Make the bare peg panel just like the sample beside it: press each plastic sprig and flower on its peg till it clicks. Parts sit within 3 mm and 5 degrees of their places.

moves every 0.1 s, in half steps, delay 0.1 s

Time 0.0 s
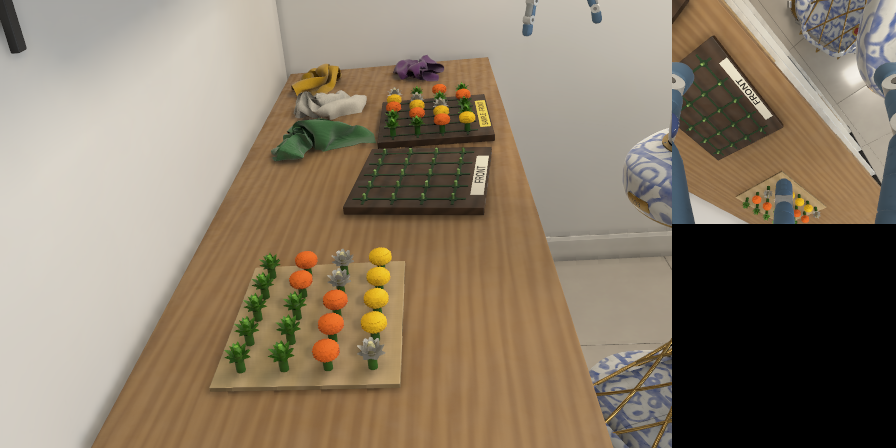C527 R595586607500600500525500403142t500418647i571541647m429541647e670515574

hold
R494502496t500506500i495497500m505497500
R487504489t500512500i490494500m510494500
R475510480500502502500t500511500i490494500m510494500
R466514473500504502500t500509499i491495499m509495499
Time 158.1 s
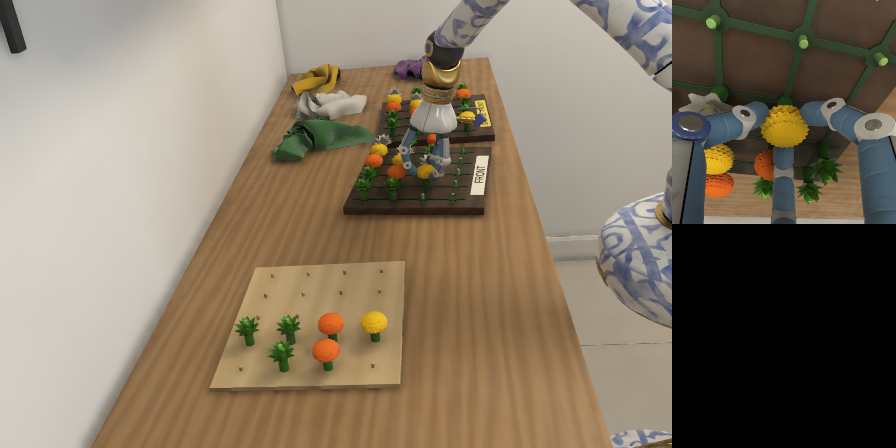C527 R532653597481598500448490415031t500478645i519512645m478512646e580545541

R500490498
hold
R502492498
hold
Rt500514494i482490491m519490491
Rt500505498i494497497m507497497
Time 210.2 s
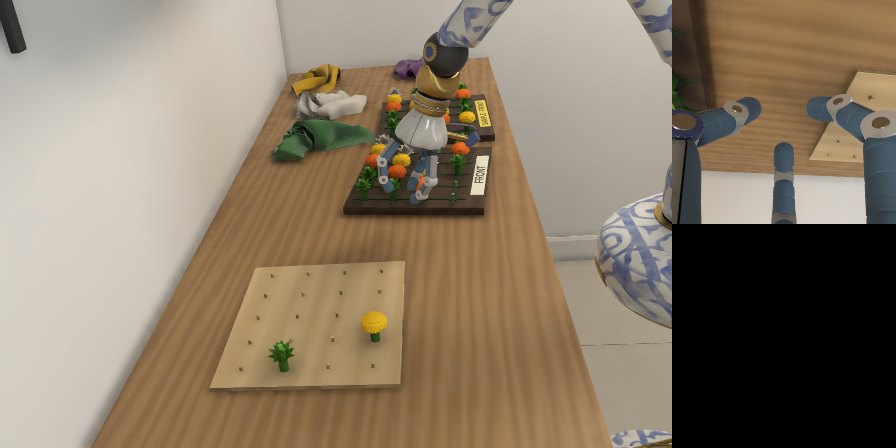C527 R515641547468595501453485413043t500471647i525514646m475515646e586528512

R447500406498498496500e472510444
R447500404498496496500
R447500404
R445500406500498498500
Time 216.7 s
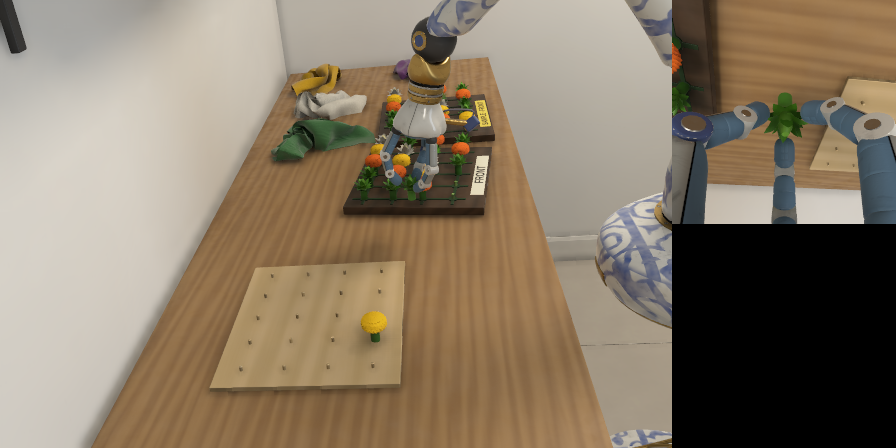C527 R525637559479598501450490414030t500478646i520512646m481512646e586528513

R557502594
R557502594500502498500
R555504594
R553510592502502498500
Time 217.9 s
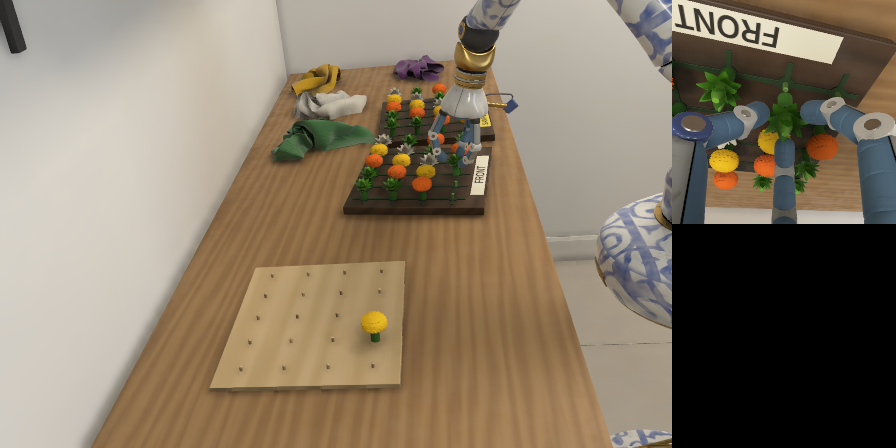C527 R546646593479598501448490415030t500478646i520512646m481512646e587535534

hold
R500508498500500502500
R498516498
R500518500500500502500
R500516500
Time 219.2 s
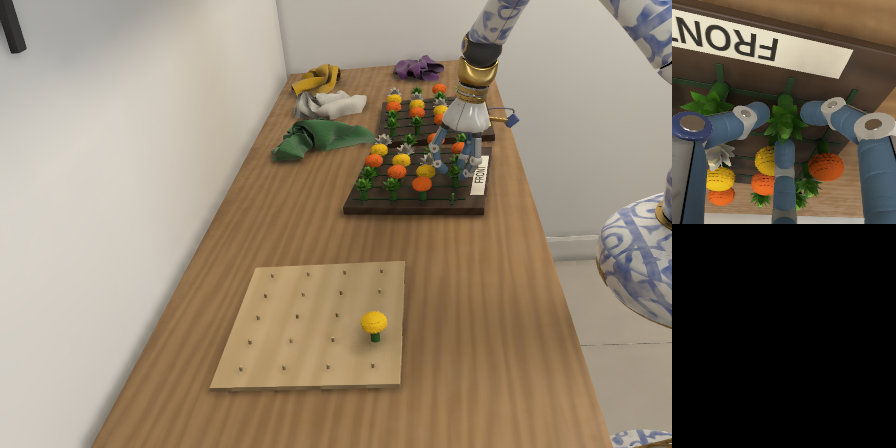C527 R546653593478597502449490415030t500478645i520512645m480512645e585538537

R498494498
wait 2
Rt500510496i488493495m512494495
Rt500501500i499500500m501500500
R498496500t500499500i501501500m499500500
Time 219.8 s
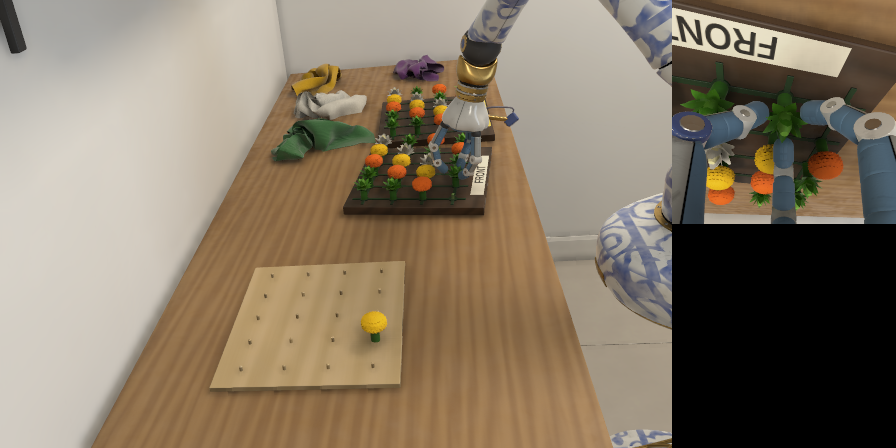C527 R546652593478598501448490415031t500477646i521512646m480511646e585537537

Rt500499500m499501500
Rt500499499i501501499m498501499
Rt500498499i501501499m497502500
hold
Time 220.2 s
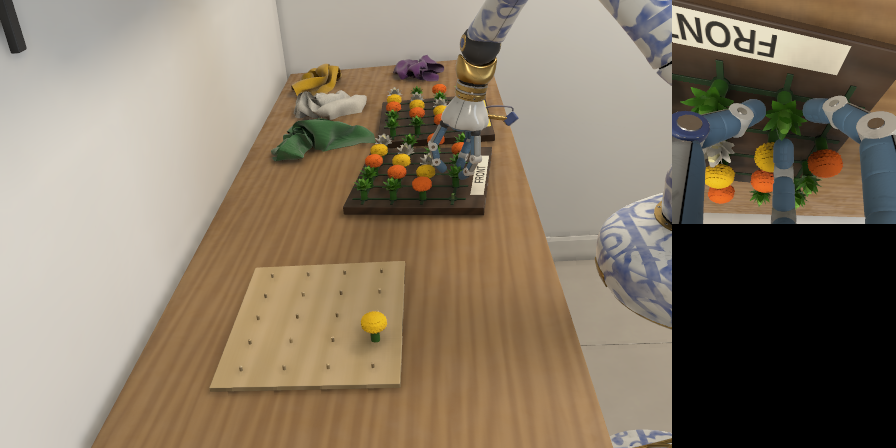C527 R546652593478598501448490415035t500474646i523513646m478512645e585537536

Ri501501500m499501500
R500490498t500498500m499501500
R500474496t500498501i501501501m499501501
R494464477i501501501m498501501
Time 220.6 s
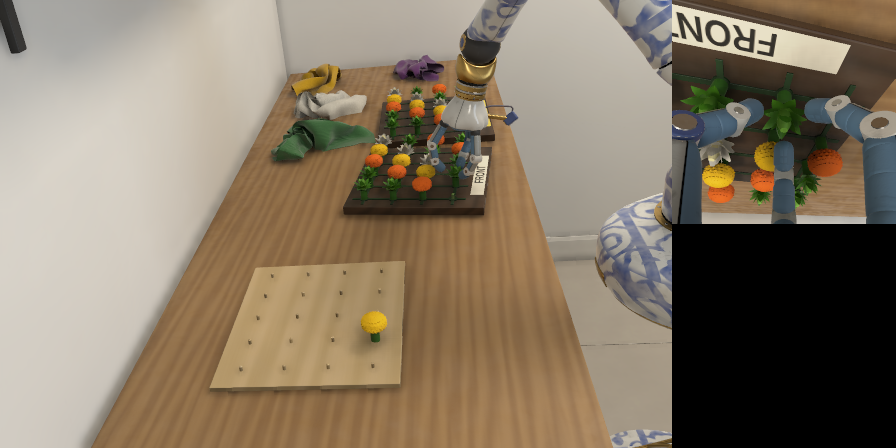C527 R546650593478598501448489415039t500472646i524514646m477513646e586536535

R482462451i501501501
R470468422
R463480403i501500500
R460488395498498498500
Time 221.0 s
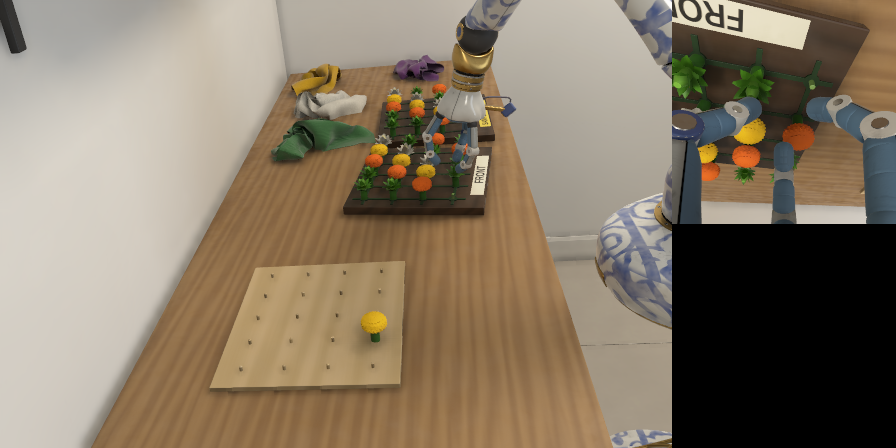C527 R540643578478597502448490415042t500471647i525515647m475514646e588530525

R460492395e498482442
R460494393498496498500e496486442
R460496393
R460498393498496498500
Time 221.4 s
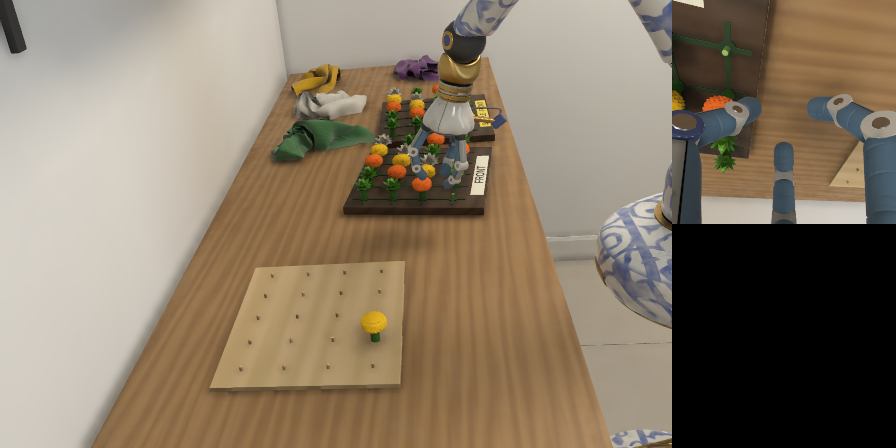C527 R532642558479598501450490414042t500471647i526515646m475514646e588526512

R460498395
R460498395498496498500
R460500393498496498500
R460500393498496498500
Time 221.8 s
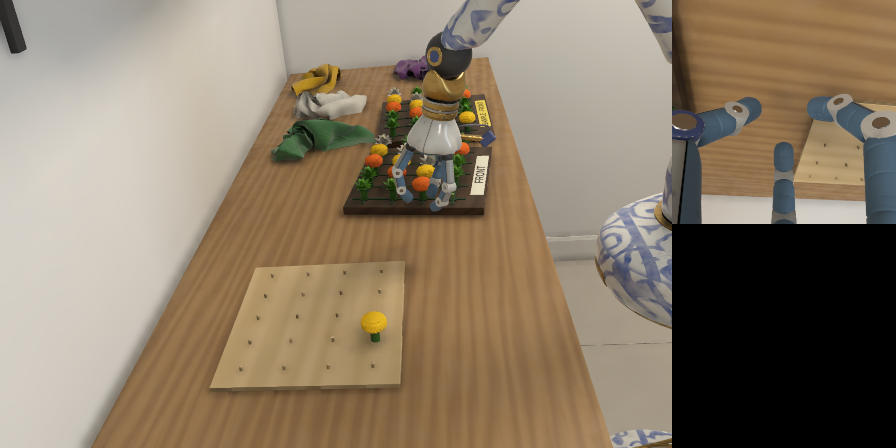C527 R523641533480598500452490413042t500471647i526515646m475514646e588526503

R460502393500496500500e488508447
R460504393500496500500
R460504393
R460504395498496498500
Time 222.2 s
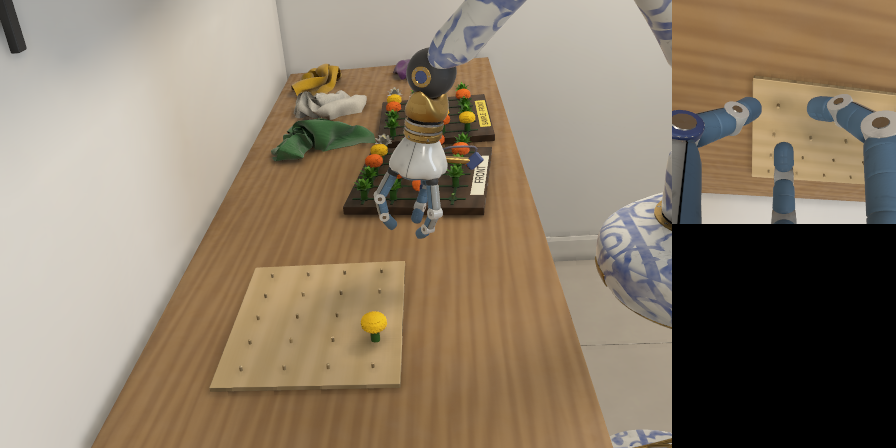C527 R514642511481598500454491412042t500471647i526515646m475514646e585528492

R460506395
R460508395
R462508393500498500500
R463510399e482528447
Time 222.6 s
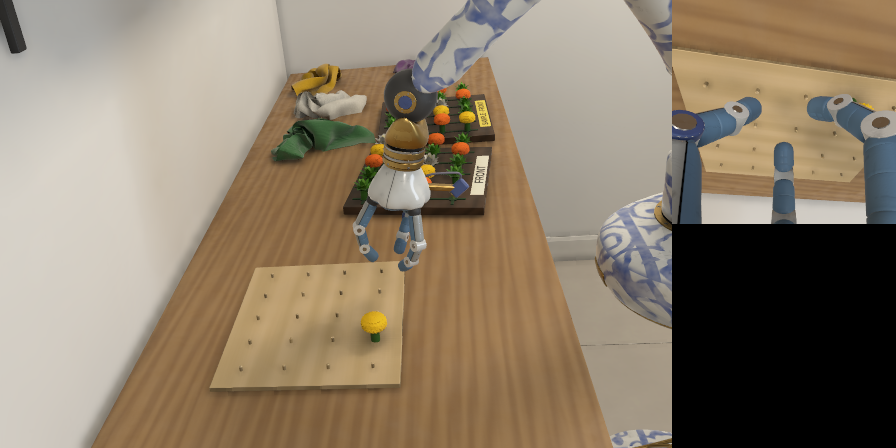C527 R506644491482598499455491411042t500471647i526515646m475514646e581533481

R467514409498498500500e482532451
R473518430
R483520457
R491516479
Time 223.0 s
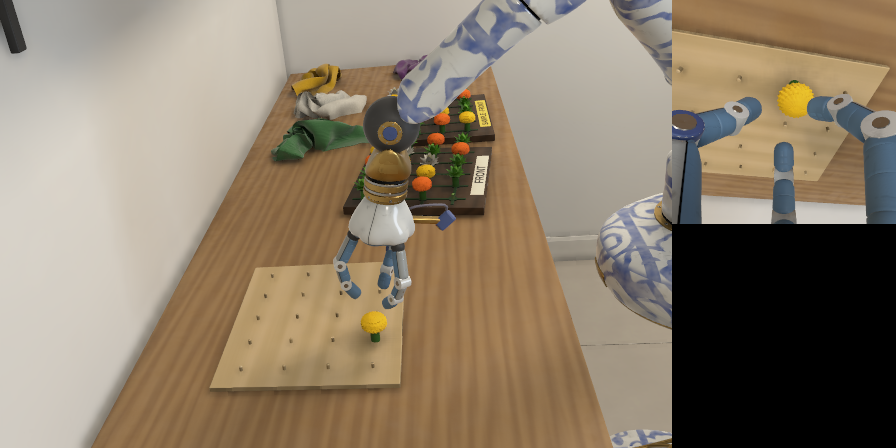C527 R500647474483599499456491411042t500471647i526515646m475514646e577539473

R496508494
hold
hold
hold
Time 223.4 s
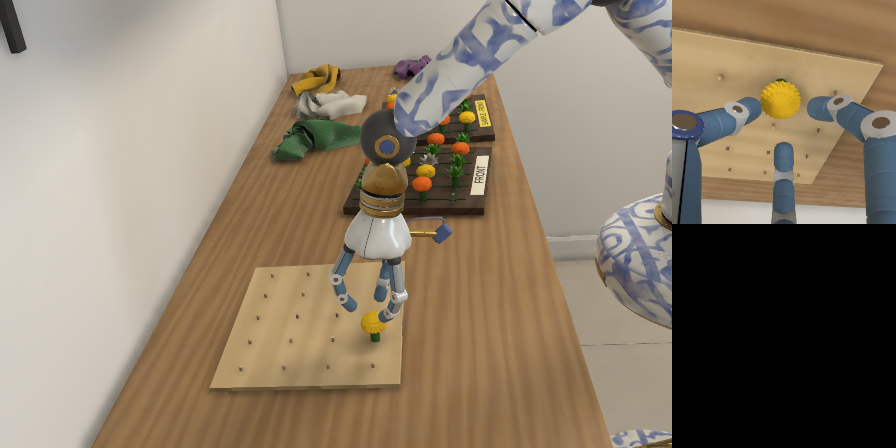C527 R499649472483598498456491411042t500471647i526515646m475514646e576539473

R502508502
R502518504
R500528504
R500530502
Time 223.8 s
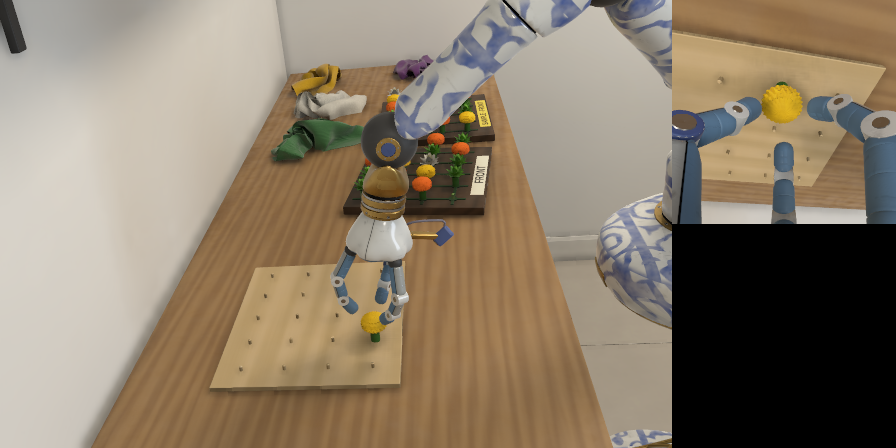C527 R499652473483598498456491411042t500471647i526515646m475514646e575541473

R500526502
R500516502
hold
R502502500
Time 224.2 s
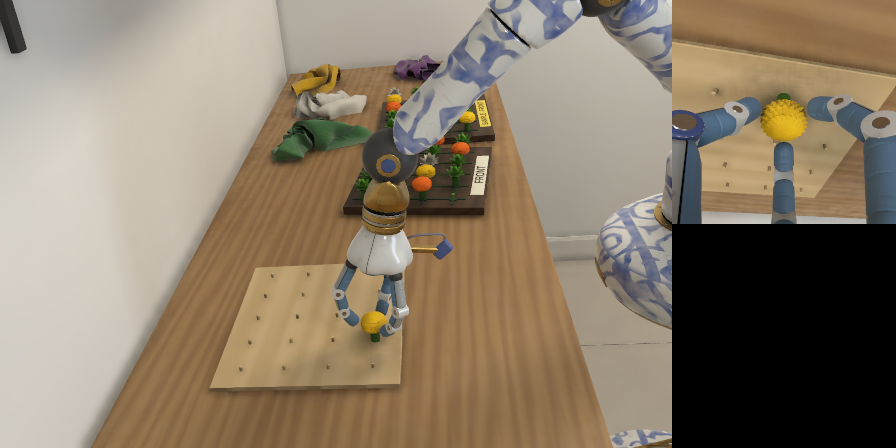C527 R499656473483598498456491411042t500471647i526515646m475514646e573542473

Rt500503500i498499500m502499500
R500500500t500505500i496498500m504498500
Rt500505500
Rt500505500i496498500m504498500
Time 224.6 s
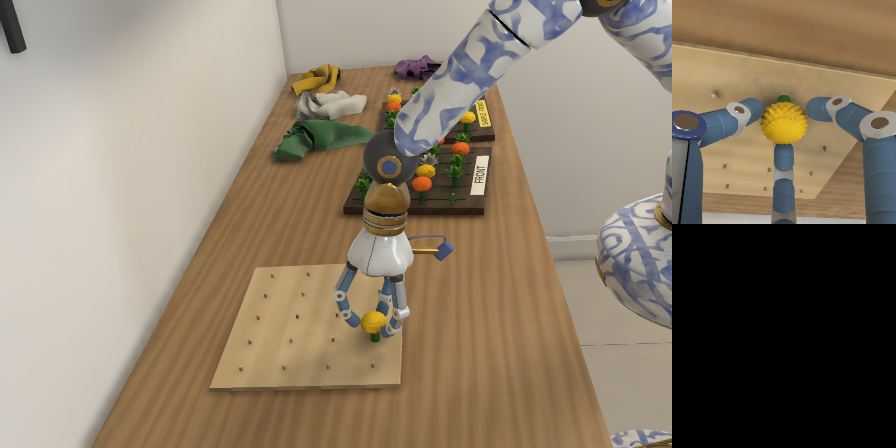C527 R499656473482598498456491411037t500475647i523514647m477513646e573542473

Rt500501500i499499500m500500501
Rt500503498i496497498m504497498
Rt500506497i492495496m509495496
Rt500509496i489493495m512493494
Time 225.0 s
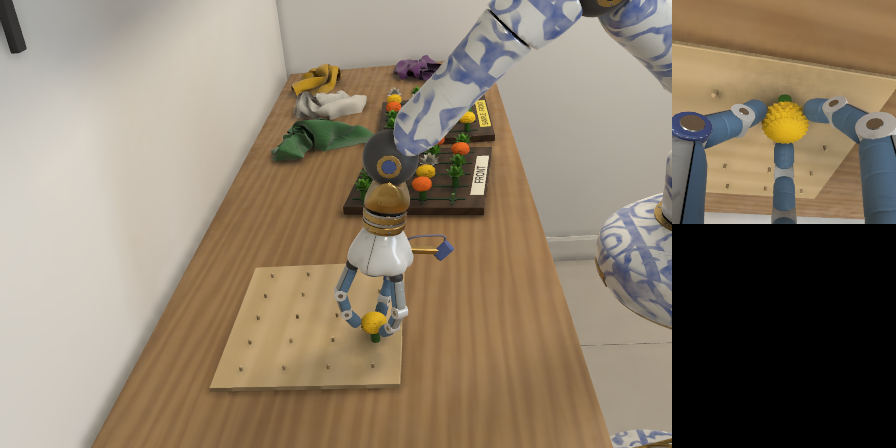C527 R499656473482598498456491411033t500476646i522513646m478512646e573542473

R500498500i490494496m511494495
R500490500
R500478500
R502464502
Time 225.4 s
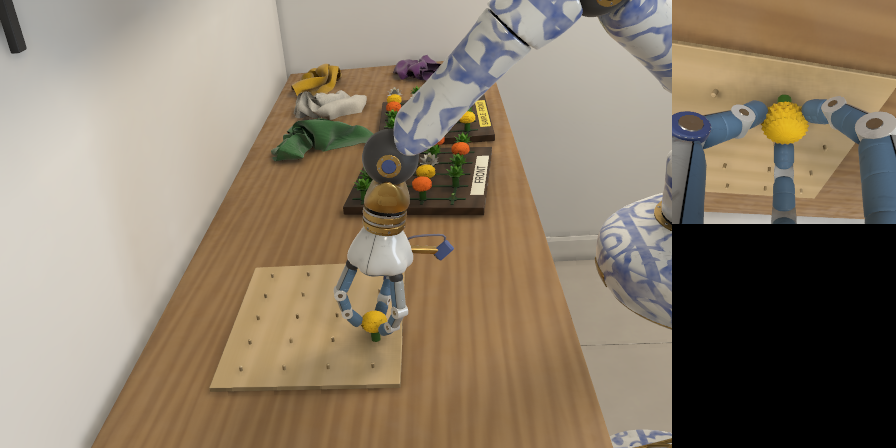C527 R499655473482598498456491411032t500477646i522512646m479512646e574541473

R503454508
R512448531
R522446558
R532456583
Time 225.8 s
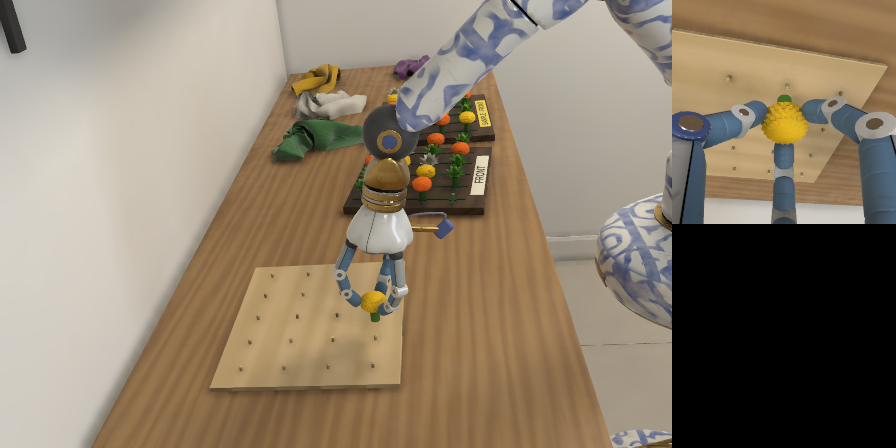C527 R501645477482598498456490411032t500477646i522512646m479512646e580535477

R539470597500502500500e531464542
R543482603
R542488605500504500500
R542492607
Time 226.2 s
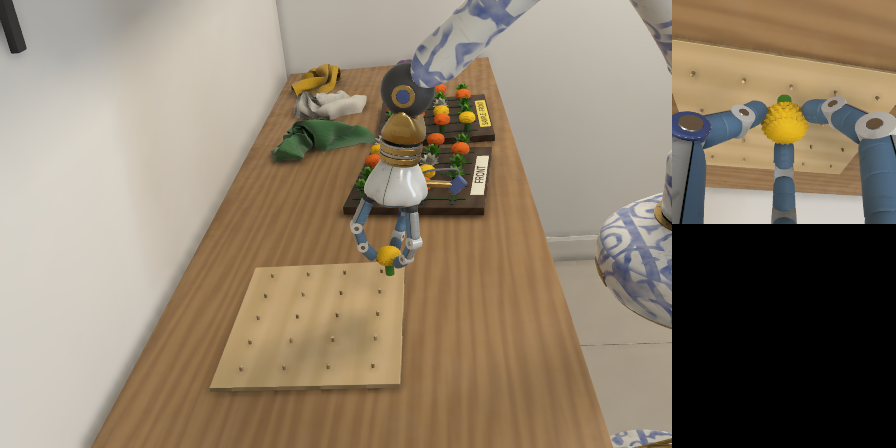C527 R509639497481598498455490411032t500477646i522512646m479512646e586528487

R542492607502504498500
R542492607502504498500
R542494605500504500500
R544496606500504500500
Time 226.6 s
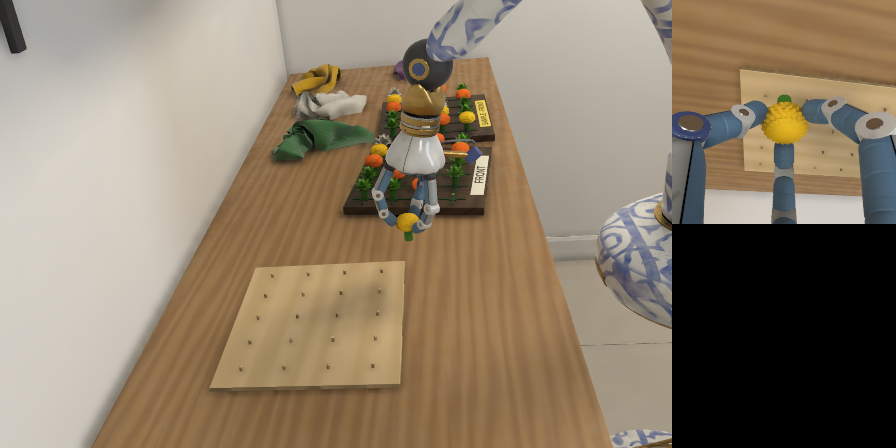C527 R520637523481598499453490413032t500477646i522512646m479512646e589525498

R542496605502504500500e505496534
R542500605502504498500e502500534
R542502607500504498500e499504540
R544502608500504500500e497506544
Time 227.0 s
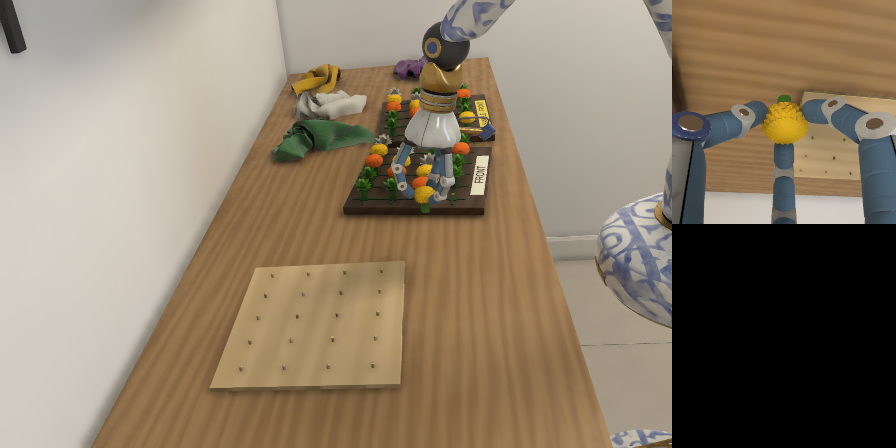C527 R529637545482598499450490414032t500477646i522512646m479512646e590525506

R542502605
R542504605502502500500
R541510603500504500500
R537522593
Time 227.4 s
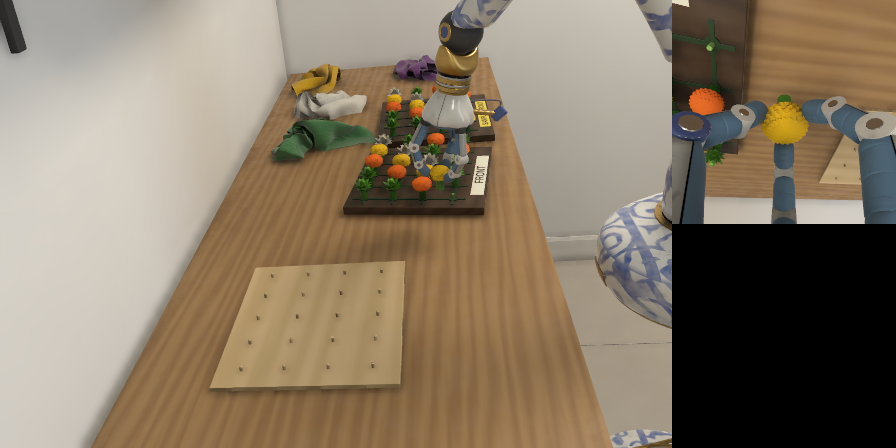C527 R537638565481598499449490415032t500477646i522512646m479512646e589527517

R531532576
R519534547
R508530523
R504518506502500500500
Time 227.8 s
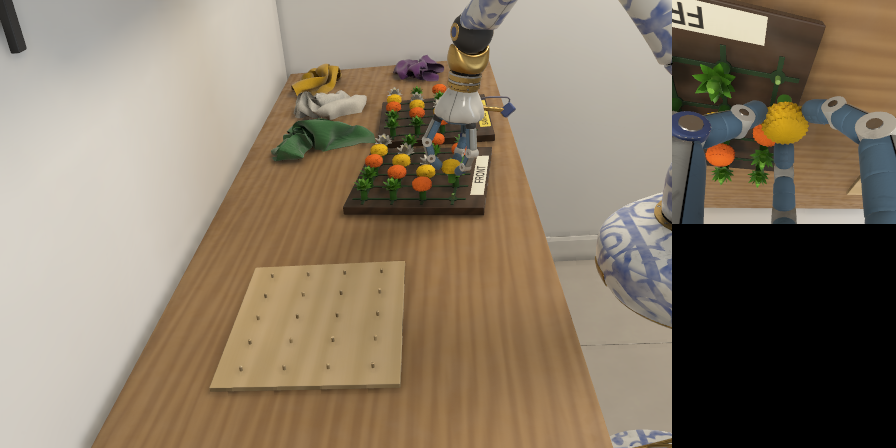C527 R542644578481598499448489415032t500477646i522512646m479512646e586531525

hold
hold
hold
R500508500
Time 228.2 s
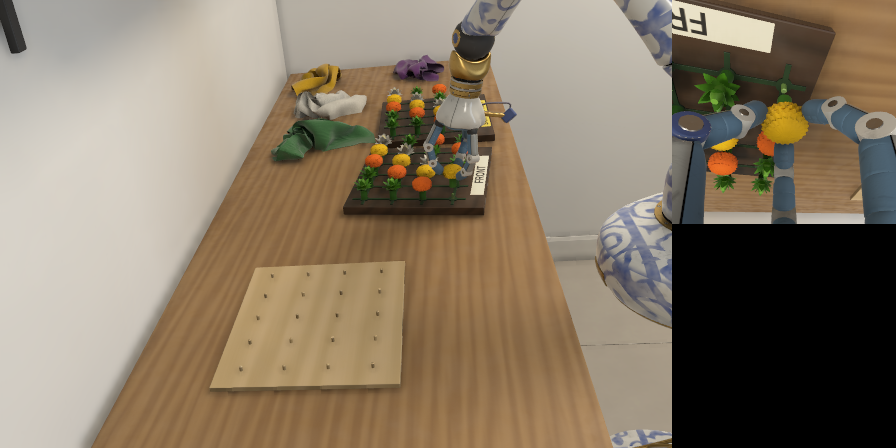C527 R543646579481598500448490415032t500477646i522512646m479512646e586531525

R500516500
R500518498
R500516498
R500514500
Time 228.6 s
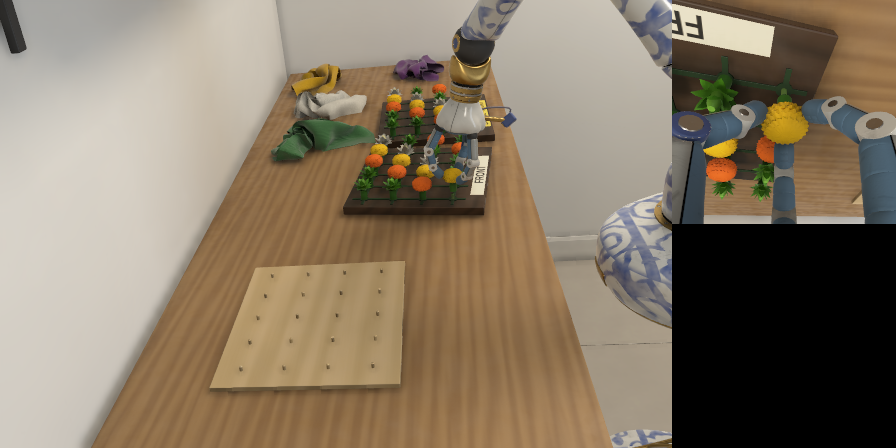C527 R543649579481598500448490415032t500477646i522512646m479512646e585533527

R500514500
R500508500
hold
Ri489495496m510493496
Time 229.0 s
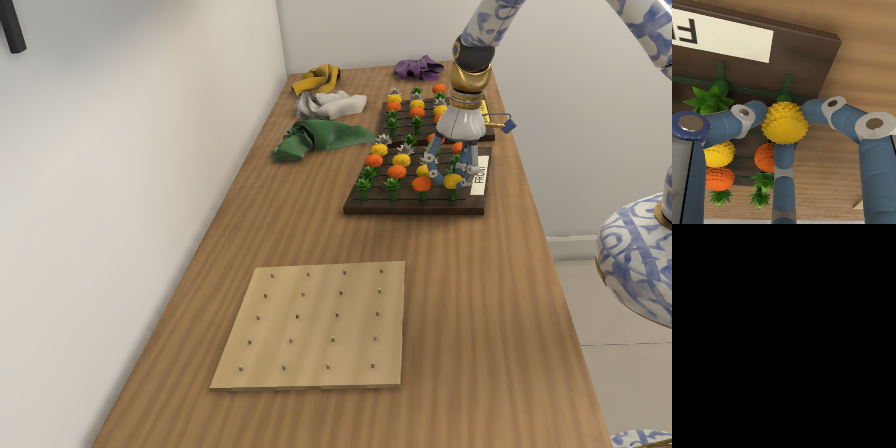C527 R543651579481598500448490415032t500477646i522512646m479512646e584533528

hold
R500502500t500510496i487493494m512492494
R500514500t500516493i480489489m521488489
R500524500t500518492i478487488m524487487e486514505
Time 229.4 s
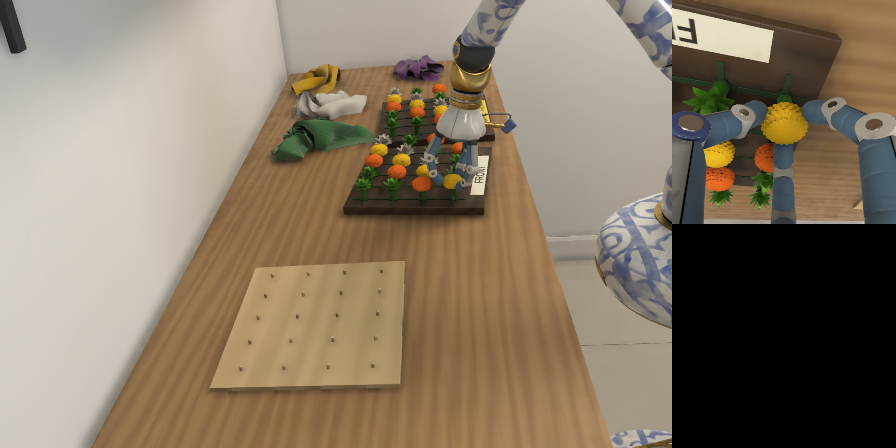C527 R543652579481598500448490415032t500477646i521513646m478511646e584534528

R500522500t500518492i478487488
Rm524487487
R498504498
R498492498
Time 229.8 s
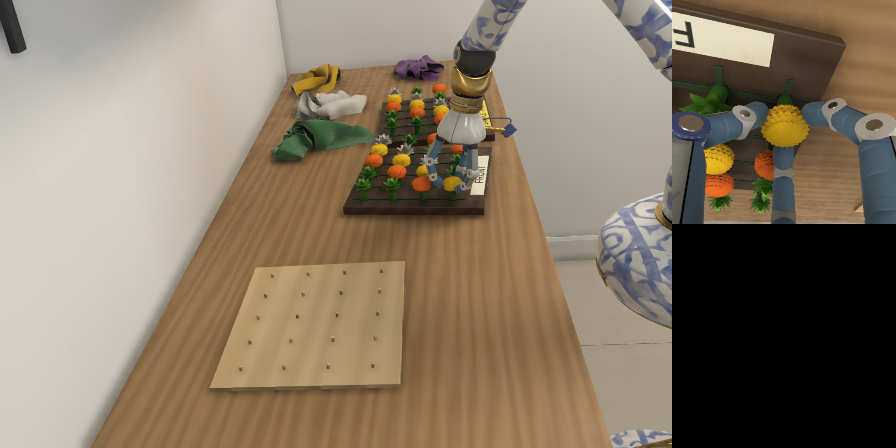C527 R543653579481598500448490415031t500478645i520513645m478512646e583535528

R500492498
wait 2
R500494500t500510496i488493495m512494495
Rt500501500i499500500m501500500
Rt500499500i501500500m499500500
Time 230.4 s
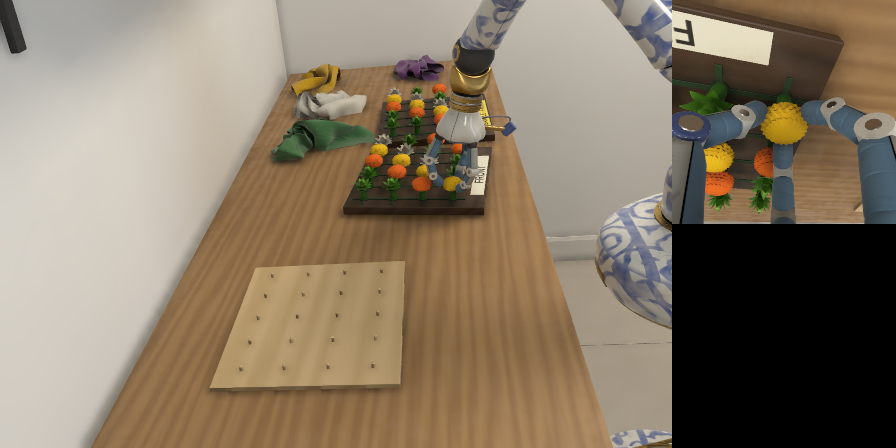C527 R543652579481598500448490415033t500476646i521513646m478511646e583534527

Rt500499500i501501500m499501500
Rt500498499i501501499m499501499
Ri501501499m498501499
Rm498501500
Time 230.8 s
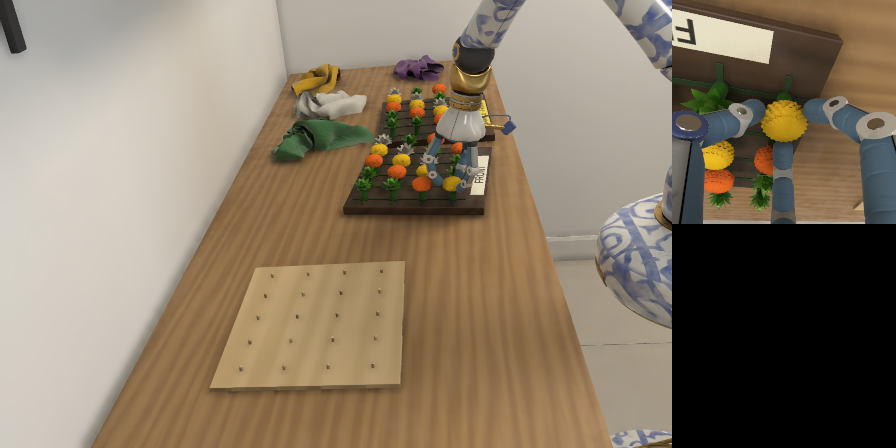C527 R543652579481598500448490415038t500473646i523514646m476513646e583534527

Rt500499500
R500492500t500498501i501501501m499501501
R500480500i502501501m499501501
R502462498t500498501
R504444500m500501500
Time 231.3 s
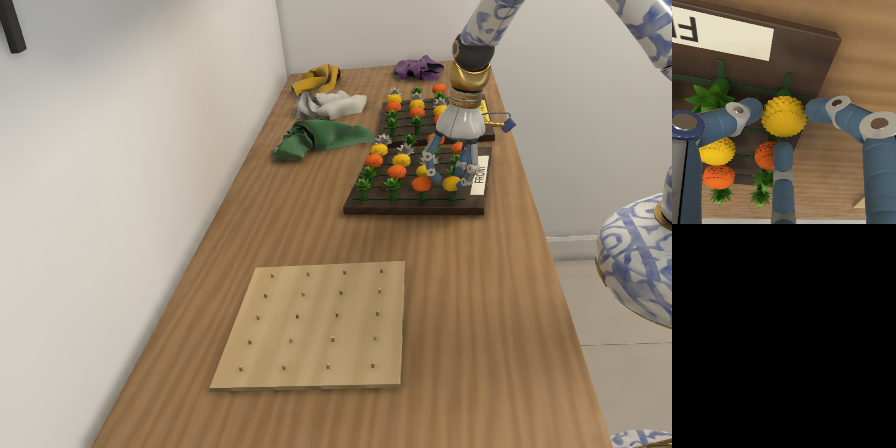C527 R543649579481598500448490415041t500472646i524515646m475514647e585532526

R514428499m500501500
R530420498
R550424496
R569438495
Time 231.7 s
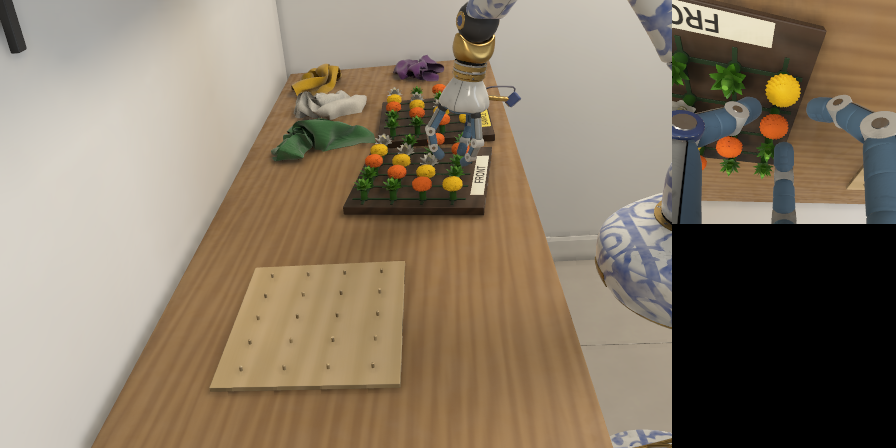C527 R547634578481598500448490415042t500471647i525515646m475515647e595525520

R575452493
R569462495
R554472496
R538480497
